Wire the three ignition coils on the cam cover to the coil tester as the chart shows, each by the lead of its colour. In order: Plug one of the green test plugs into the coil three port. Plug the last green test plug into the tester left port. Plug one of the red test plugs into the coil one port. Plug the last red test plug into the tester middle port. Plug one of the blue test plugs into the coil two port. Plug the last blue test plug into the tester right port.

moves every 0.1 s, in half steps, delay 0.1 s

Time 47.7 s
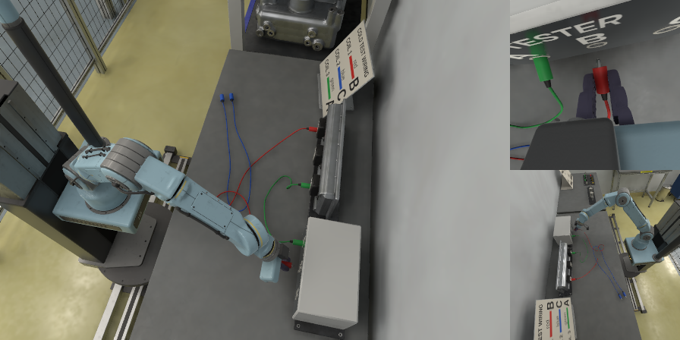C559 R523746317554583489480500402015e430662350

R520502497
R518500498
R516500499
R516500499
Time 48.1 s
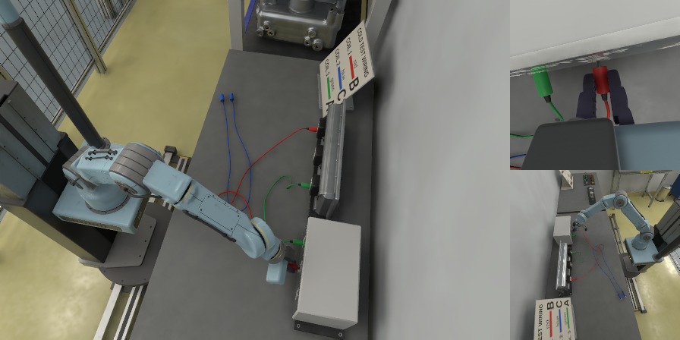C559 R527748316555583489480500402015e433666349

R518500498
R520500497
hold
hold
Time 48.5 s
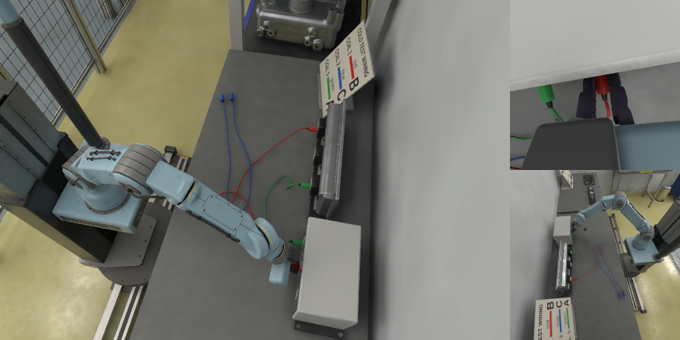C559 R529747316554584489480500402015e435667349

R506500500
R499500503
R497500503
hold
